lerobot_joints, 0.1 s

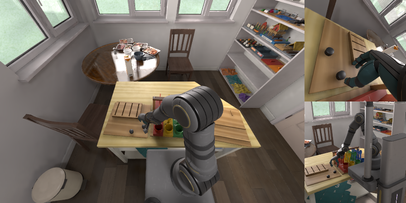R joints -30 19 0 138 -36 -15 23, 361 219 84, 0 0 -100, 70 71 0, 41, tips 13 12 104, 18 66 105, 3 66 106. Torso joints 585. Base. Head 0 52. Camera 15 159 751, 62 0 -78, 0 -100 0
{"j1.pos": -29.9, "j2.pos": 18.5, "j3.pos": 0.0, "j4.pos": 137.9, "j5.pos": -36.2, "j6.pos": -15.4, "j7.pos": 22.6, "grip.pos": 51, "thumb_x.pos": 12.9, "thumb_y.pos": 12.2, "thumb_z.pos": 104.2, "index_x.pos": 17.6, "index_y.pos": 66.1, "index_z.pos": 105.4, "middle_x.pos": 3.1, "middle_y.pos": 65.8, "middle_z.pos": 105.6, "t1.pos": 585.3, "forward.pos": 0.0, "left.pos": 0.0, "turn_left.pos": 0.0, "pan.pos": 0.1, "tilt.pos": 51.5}

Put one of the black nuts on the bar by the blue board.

{"j1.pos": -31.0, "j2.pos": 20.1, "j3.pos": -1.1, "j4.pos": 137.5, "j5.pos": -34.4, "j6.pos": -16.5, "j7.pos": 21.1, "grip.pos": 51, "thumb_x.pos": 13.0, "thumb_y.pos": 12.1, "thumb_z.pos": 104.2, "index_x.pos": 17.7, "index_y.pos": 66.6, "index_z.pos": 105.5, "middle_x.pos": 3.1, "middle_y.pos": 65.4, "middle_z.pos": 105.1, "t1.pos": 585.2, "forward.pos": -0.2, "left.pos": 0.0, "turn_left.pos": 0.0, "pan.pos": 0.1, "tilt.pos": 51.5}
